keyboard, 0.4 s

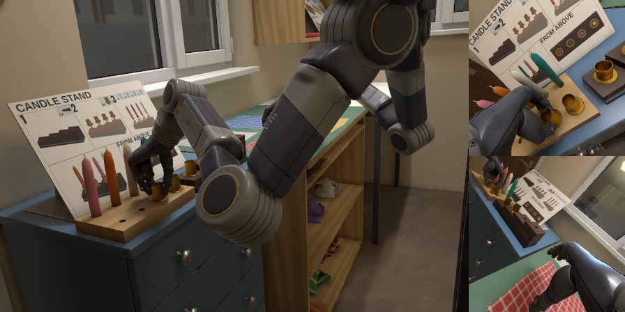R 135 279 1206, -31 95 0, -95 -31 1, 96, tips 15 -12 123, 21 106 124, 4 106 125, -13 107 122, -28 104 102. L -196 306 809, 0 100 0, 88 0 -48, 21, tips 15 -29 124, 24 -66 126, 6 -64 124, -10 -40 59, -21 -40 53. Base. Camera 1121, -2 29 96, 100 8 0

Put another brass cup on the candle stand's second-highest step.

L> r12 x14 ring -1 -1 0 little 0 -1 -1
